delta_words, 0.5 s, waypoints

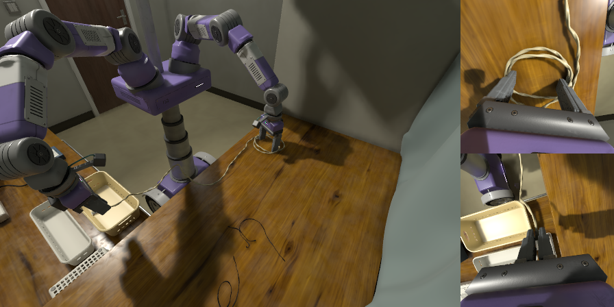R -343 474 321, 17 97 19, 73 1 -68, 11. L 166 567 709, 0 100 0, -46 0 89, 82. Camera 579, 0 66 75, 100 0 0

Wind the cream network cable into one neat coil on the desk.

R left 69 down 33 near 80 tipnear 12 cw 3 tipleft 12 close 11 L right 0 ccw 2 close 10
